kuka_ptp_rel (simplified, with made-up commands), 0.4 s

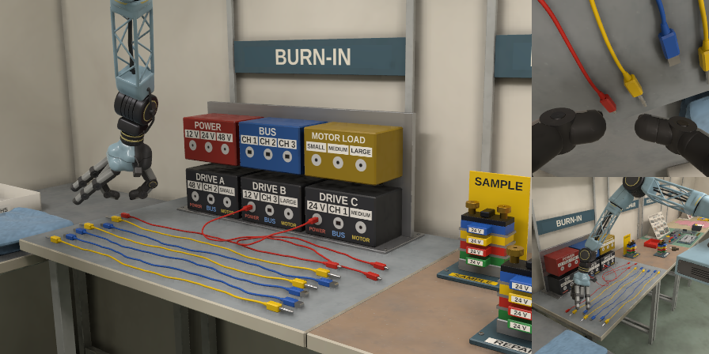R joints -1 70 29 92 -17 15 -135, 703 367 919, 2 40 -92, -95 30 11, 23, tips 0 -24 158, 30 125 157, 0 22 160, -30 125 157. Torso joints 772. Camera -127 -1266 1330, 62 76 -20, 77 -63 -3

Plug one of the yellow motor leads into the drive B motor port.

PTP_REL {A1 -1.76, A2 2.29, A3 0.13, A4 -1.80, A5 -1.68, A6 1.00, A7 -1.15}
GRIP(23.1)
